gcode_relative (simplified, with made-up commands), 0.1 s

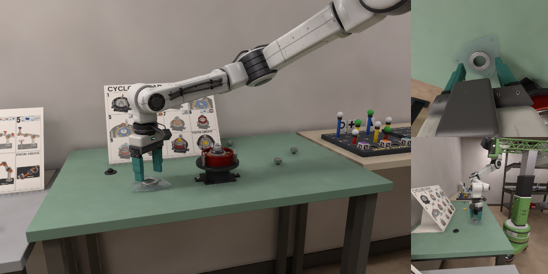R 597 525 41, 0 0 -100, 71 -71 0, 70. Base. Camera -262 557 389, 93 -23 -28, -24 -97 -1

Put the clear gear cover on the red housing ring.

G91 G1 X-0.6 Y0.6 Z-5.3
